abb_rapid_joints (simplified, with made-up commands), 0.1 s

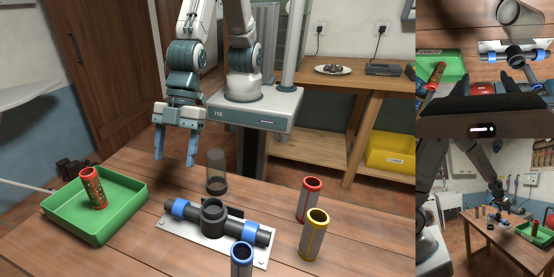R joints 2 24 4 116 -4 13 1, 606 21 147, 46 3 -89, -7 100 -1, 72. Torso joints 562. Base. Camera 945 294 457, -75 -40 -53, -45 89 -5
MoveAbsJ [1.6,23.6,4.2,115.8,-4.0,13.0,1.1], v10, fine, tool0;
g_MoveTo 71.6;
Set_torso [562.1];
Set_base [0.0,0.0,0.0];

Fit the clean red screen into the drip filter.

MoveAbsJ [-3.8,22.0,4.8,118.5,-4.7,12.1,2.5], v400, fine, tool0;
Set_base [0.1,0.0,0.0];
